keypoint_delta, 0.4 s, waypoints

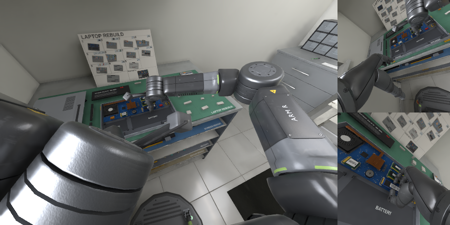R -91 436 423, 0 100 0, -35 0 94, 8, tips 18 30 107, 18 63 108, 7 44 64, -10 42 57, -22 41 52. L -102 287 106, 0 100 0, 60 0 -80, 96, tips 15 12 123, 21 -106 124, 4 -106 125, -13 -107 122, -28 -104 102. Base. Head -11 41. Camera 458, 2 75 67, 100 -2 0

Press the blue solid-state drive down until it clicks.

R500503499498499505501499497t501502499i501496499m500500501r500500500l500500500 L501500500497501501499500502 B500500500
